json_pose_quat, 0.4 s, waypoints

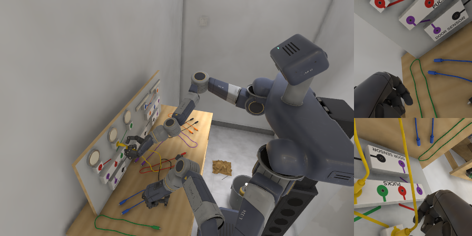R 655 69 255, 99 10 6, -3 71 -71, 10, tips 17 29 106, 17 65 108, 6 43 74, -10 40 66, -22 39 59. L 455 237 144, -2 13 -99, -98 -18 0, 11, tips 17 -28 106, 17 -66 108, 6 -43 74, -10 -40 66, -22 -39 60. Base. Camera 302 626 878, 16 -79 -59, -98 -21 2
{"right": {"position": [0.655, 0.069, 0.255], "rotation": [0.685, -0.295, 0.620, -0.244], "gripper": 0.010, "thumb": [0.017, 0.029, 0.106], "index": [0.017, 0.065, 0.108], "middle": [0.006, 0.043, 0.074], "ring": [-0.010, 0.040, 0.066], "little": [-0.022, 0.039, 0.059]}, "left": {"position": [0.455, 0.237, 0.144], "rotation": [0.042, -0.766, 0.639, 0.051], "gripper": 0.011, "thumb": [0.017, -0.028, 0.106], "index": [0.017, -0.066, 0.108], "middle": [0.006, -0.043, 0.074], "ring": [-0.010, -0.040, 0.066], "little": [-0.022, -0.039, 0.060]}, "base": [0.000, 0.000, 0.000]}

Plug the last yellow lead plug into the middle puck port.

{"right": {"position": [0.659, 0.066, 0.253], "rotation": [0.696, -0.300, 0.607, -0.239], "gripper": 0.002, "thumb": [0.017, 0.033, 0.106], "index": [0.019, 0.057, 0.108], "little": [-0.021, 0.039, 0.059]}, "left": {"position": [0.455, 0.237, 0.143], "little": [-0.021, -0.039, 0.060]}}
